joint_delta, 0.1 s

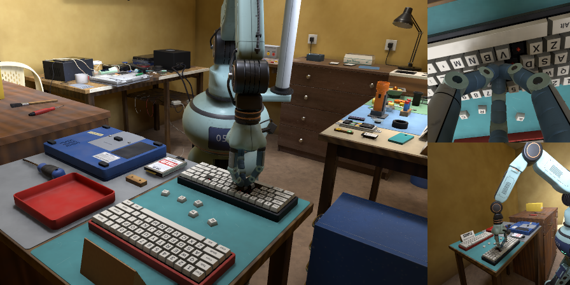R joints 0 33 108 0 32 -9, 462 -1 868, 0 0 -100, 99 15 0, 0, tips 0 -7 147, 6 4 148, -7 4 147. Torso joints 286. Base. Camera 1238 -121 1257, -93 5 -35, 5 100 3

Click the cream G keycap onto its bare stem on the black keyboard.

R500512496499493501500t500506498i493496497m507497497 B500500500
